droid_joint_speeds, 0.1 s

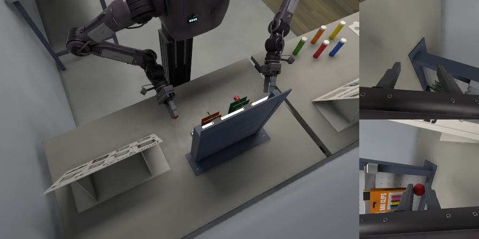R joints -36 57 -48 131 63 -11 -87, 344 -229 926, 94 -1 -33, -32 -30 -90, 21. L joints 38 88 -94 126 16 -11 -29, 418 228 915, 71 -44 -55, 48 -28 83, 70. Torso joints 784. Base. Camera 770 -410 1828, -39 19 -90, 44 90 0

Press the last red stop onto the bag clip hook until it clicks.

[0.23, -0.82, -0.22, -0.15, 0.16, 0.49, -0.34, 0.85, 0.00, 0.00, 0.00, 0.00, 0.00, 0.00, 0.00, 0.37, -0.001, 0.000, 0.000, 0.00]
